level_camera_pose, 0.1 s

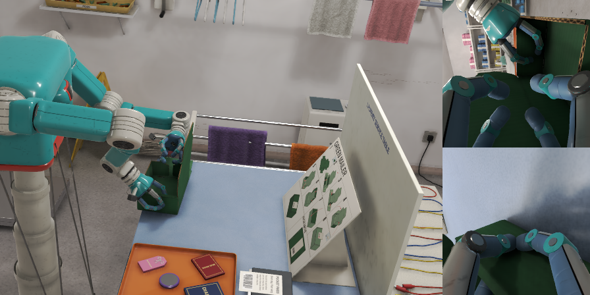R -106 1053 1460, 72 69 -7, -43 51 74, 13, tips 0 -8 120, 8 0 120, 0 18 120, -17 0 121. L -97 984 1649, -12 16 -98, -67 71 20, 31, tips 0 27 120, 18 0 117, 0 -18 117, -22 0 118. Base. Camera 1087, 4 49 87, 100 -9 0
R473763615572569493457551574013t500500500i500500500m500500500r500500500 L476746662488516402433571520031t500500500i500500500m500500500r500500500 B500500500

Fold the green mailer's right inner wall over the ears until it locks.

R473763615572569493458552574001t500504498i492500495m500494497r508500496 L476746662488516402433571520078t500519504i528500507m500472507r476500505
